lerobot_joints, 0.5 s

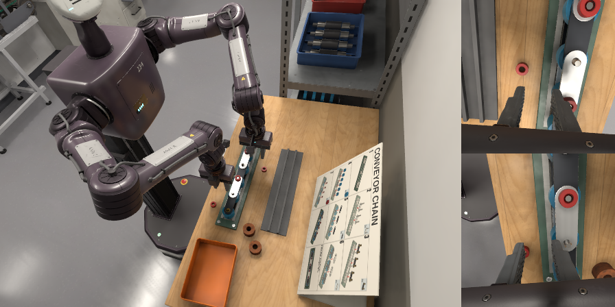R joints 102 34 -116 114 -69 1 78, 409 -124 86, 0 0 -100, 100 1 0, 34. L joints 99 14 -114 86 -69 10 73, 495 41 85, 0 0 -100, -100 -1 0, 34. Torso joints 799. Base. Camera 692 -545 944, -28 53 -80, 94 31 -12
{"right_j1.pos": 101.8, "right_j2.pos": 34.3, "right_j3.pos": -115.5, "right_j4.pos": 114.2, "right_j5.pos": -68.8, "right_j6.pos": 0.9, "right_j7.pos": 77.6, "right_grip.pos": 31, "left_j1.pos": 99.4, "left_j2.pos": 13.6, "left_j3.pos": -114.4, "left_j4.pos": 86.5, "left_j5.pos": -68.6, "left_j6.pos": 10.3, "left_j7.pos": 73.2, "left_grip.pos": 31, "t1.pos": 799.0, "forward.pos": 0.0, "left.pos": 0.0, "turn_left.pos": 0.0}

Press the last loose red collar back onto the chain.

{"right_j1.pos": 97.5, "right_j2.pos": 42.1, "right_j3.pos": -121.0, "right_j4.pos": 118.5, "right_j5.pos": -64.4, "right_j6.pos": -7.3, "right_j7.pos": 72.8, "right_grip.pos": 31, "left_j1.pos": 93.8, "left_j2.pos": 7.5, "left_j3.pos": -117.2, "left_j4.pos": 73.9, "left_j5.pos": -65.2, "left_j6.pos": 10.5, "left_j7.pos": 68.2, "left_grip.pos": 31, "t1.pos": 799.3, "forward.pos": 0.1, "left.pos": 0.2, "turn_left.pos": 0.0}
